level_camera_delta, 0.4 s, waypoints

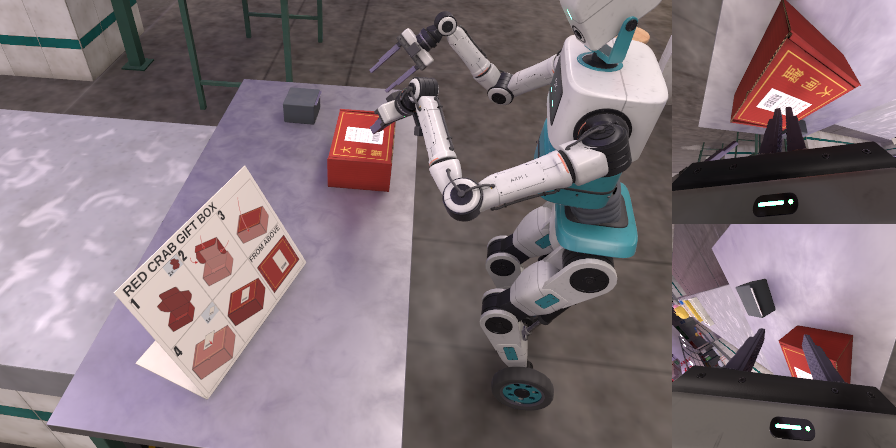R 148 808 1552, -73 67 -10, 62 61 -49, 70. L 119 822 1282, -37 76 53, -83 0 -56, 8. Base. Camera 981, 0 69 73, 100 0 0

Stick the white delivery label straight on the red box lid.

R500500501500500500500 L500480390499489500580 B500500500
